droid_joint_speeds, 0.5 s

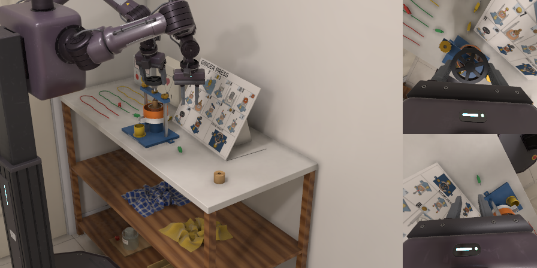R joints 119 41 -129 104 -66 16 98, 487 -228 214, 0 0 -100, -77 64 0, 36. L joints 117 2 -118 96 -67 12 26, 487 -4 234, 22 11 -97, 42 -91 0, 79. Torso joints 816. Base. Camera -760 -1754 1040, 58 68 -44, 76 -65 0

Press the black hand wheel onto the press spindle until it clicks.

[-0.01, -0.02, 0.00, -0.03, 0.00, 0.01, -0.01, 0.67, -0.06, -0.02, -0.04, -0.05, 0.03, -0.04, -0.02, 0.38, -0.001, 0.000, 0.000, 0.000]
